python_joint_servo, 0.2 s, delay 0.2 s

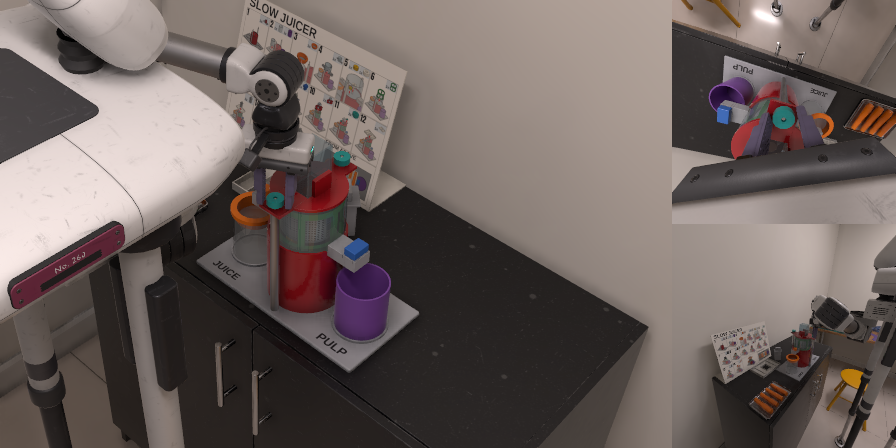R joints -80 109 64 145 59 88 80, 486 -1 264, 0 0 -100, -50 86 0, 35. Torso joints 670. Base. Camera -380 -844 1267, 58 48 -66, 67 -74 5
arm.servo_j([-1.393, 1.903, 1.124, 2.536, 1.023, 1.540, 1.403])
arm.gripper.move(0.035)
torso.move(0.670)
base.move(0.000, 0.000, 0.000)

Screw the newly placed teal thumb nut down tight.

arm.servo_j([-1.398, 1.906, 1.125, 2.534, 1.018, 1.536, 0.450])
